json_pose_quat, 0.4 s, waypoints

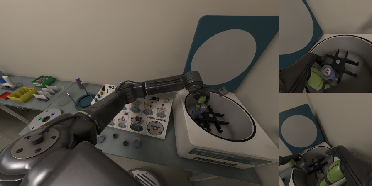R 420 -310 1140, 29 77 -58, 93 -36 -1, 96, tips 15 -12 123, 21 106 124, 4 106 125, -13 107 122, -28 104 102. L 546 -98 1018, -10 -26 -96, -93 38 0, 37, tips 15 -19 124, 24 -72 125, 6 -71 125, -10 -43 56, -22 -42 51. Base. Head 30 44. Camera 95 38 1431, 63 36 -69, 50 -87 0
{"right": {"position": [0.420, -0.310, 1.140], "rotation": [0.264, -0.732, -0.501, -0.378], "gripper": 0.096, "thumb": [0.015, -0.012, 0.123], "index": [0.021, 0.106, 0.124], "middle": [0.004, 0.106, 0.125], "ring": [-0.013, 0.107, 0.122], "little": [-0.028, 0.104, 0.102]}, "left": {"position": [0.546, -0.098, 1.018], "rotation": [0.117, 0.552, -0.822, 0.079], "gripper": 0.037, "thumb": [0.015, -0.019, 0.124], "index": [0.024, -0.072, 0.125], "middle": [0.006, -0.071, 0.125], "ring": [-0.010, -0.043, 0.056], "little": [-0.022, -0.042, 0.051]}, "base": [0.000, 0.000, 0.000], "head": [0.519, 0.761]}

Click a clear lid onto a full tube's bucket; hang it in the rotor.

{"right": {"position": [0.420, -0.309, 1.140], "rotation": [0.265, -0.732, -0.501, -0.379]}, "left": {"position": [0.548, -0.104, 0.983], "rotation": [0.116, 0.552, -0.822, 0.080], "gripper": 0.022, "thumb": [0.017, -0.037, 0.120], "index": [0.023, -0.062, 0.123], "middle": [0.006, -0.063, 0.122], "ring": [-0.010, -0.044, 0.055]}}
